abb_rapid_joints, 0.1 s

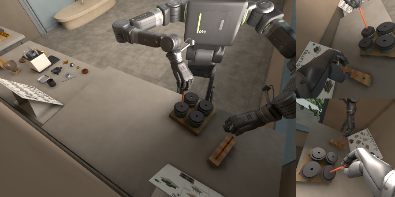R joints 88 47 -83 119 73 -62 30, 428 -83 270, 1 1 -100, 70 71 1, 1, tips 15 37 124, 24 54 125, 6 52 125, -10 40 64, -22 39 58. L joints 74 35 -69 67 101 -70 -50, 567 159 201, -1 0 -100, -25 97 0, 26, tips 15 -27 125, 24 -67 125, 6 -68 125, -10 -40 66, -22 -39 59. Torso joints 386. Base. Camera 967 -59 847, -58 -24 -78, -28 96 -9
T_ROB_R: MoveAbsJ [87.5,46.8,-83.5,118.7,72.6,-61.8,30.4], vmax, fine, tool0;
T_ROB_R: g_MoveTo 0.6;
T_ROB_R: Set_thumb [15.3,37.3,124.4];
T_ROB_R: Set_index [24.0,53.5,125.0];
T_ROB_R: Set_middle [6.3,52.3,125.2];
T_ROB_R: Set_ring [-9.8,40.0,64.3];
T_ROB_R: Set_little [-21.7,39.1,57.7];
T_ROB_L: MoveAbsJ [73.6,34.8,-68.9,67.0,101.0,-70.1,-50.0], vmax, fine, tool0;
T_ROB_L: g_MoveTo 25.9;
T_ROB_L: Set_thumb [15.0,-26.5,124.7];
T_ROB_L: Set_index [23.6,-67.1,125.2];
T_ROB_L: Set_middle [6.0,-67.7,124.9];
T_ROB_L: Set_ring [-10.3,-40.1,65.8];
T_ROB_L: Set_little [-21.6,-39.4,59.2];
Set_torso [386.2];
Set_base [0.0,0.0,0.0];

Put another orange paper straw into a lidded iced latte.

T_ROB_R: MoveAbsJ [87.5,47.2,-83.4,118.8,73.0,-61.9,29.9], vmax, fine, tool0;
T_ROB_R: g_MoveTo 0.0;
T_ROB_R: Set_thumb [15.3,39.4,123.6];
T_ROB_R: Set_index [23.8,52.7,124.7];
T_ROB_R: Set_middle [6.3,52.0,124.9];
T_ROB_R: Set_ring [-9.9,40.1,64.7];
T_ROB_R: Set_little [-21.5,39.1,57.5];
T_ROB_L: MoveAbsJ [74.7,31.8,-68.3,59.7,101.2,-71.5,-54.0], vmax, fine, tool0;
T_ROB_L: g_MoveTo 26.0;
T_ROB_L: Set_thumb [15.1,-26.6,124.7];
T_ROB_L: Set_index [23.5,-66.7,125.0];
T_ROB_L: Set_middle [6.0,-67.7,124.8];
T_ROB_L: Set_ring [-10.2,-40.2,65.4];
T_ROB_L: Set_little [-21.4,-39.4,59.2];
Set_base [0.0,0.1,0.0];
